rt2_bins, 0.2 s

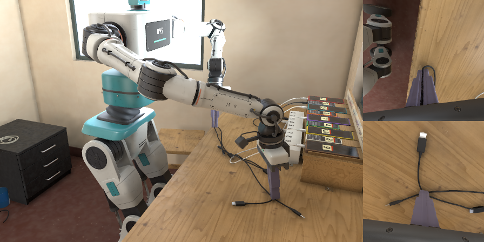R 628 -254 18, 16 8 -98, -43 90 0, 0. L 325 160 30, 12 -33 -94, 94 33 0, 2. Base. Camera 663 -1071 557, -35 86 -37, 93 37 0

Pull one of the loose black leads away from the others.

0 128 128 128 128 128 128 255 131 157 126 128 129 127 255 128 128 128
